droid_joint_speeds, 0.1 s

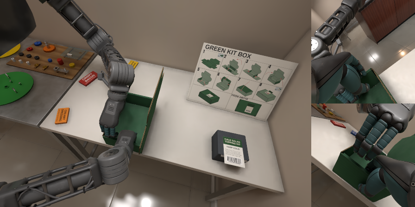R joints 33 33 -49 84 87 -67 -71, 478 -96 837, -1 13 -99, -11 99 13, 16, tips 16 36 122, 21 68 125, 4 67 124, -13 65 121. L joints 30 12 -49 99 53 -81 -39, 416 -65 908, 1 4 -100, 7 100 4, 24, tips 15 -28 124, 21 -66 125, 4 -67 125, -12 -67 122. Torso joints 417. Base. Camera 617 -319 1455, -10 60 -79, 97 24 7

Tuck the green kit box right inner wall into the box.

[0.08, -0.04, -0.13, -0.02, -0.23, -0.02, 0.19, 0.82, 0.000, -0.032, 0.001, 0.000, 0.031, 0.001, 0.000, 0.030, 0.001, 0.000, 0.030, 0.000, 0.00, 0.01, 0.00, 0.00, 0.00, 0.00, 0.00, 0.75, 0.000, 0.000, 0.000, 0.000, 0.000, 0.000, 0.000, 0.000, 0.000, 0.000, 0.000, 0.000, 0.000, 0.000, 0.000, 0.00]
